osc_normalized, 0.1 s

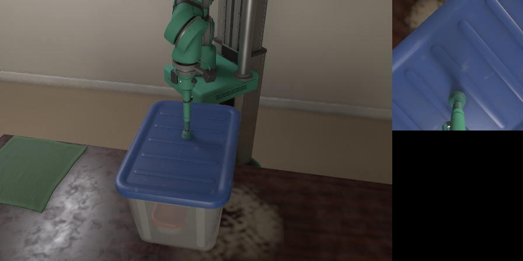R 441 493 251, 2 1 -100, 97 23 2, 0. Camera 837 1122 844, -44 -65 -61, -83 56 0

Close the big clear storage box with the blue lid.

[-0.002, -0.002, -0.026, 0.003, 0.006, 0.000, 1.00]
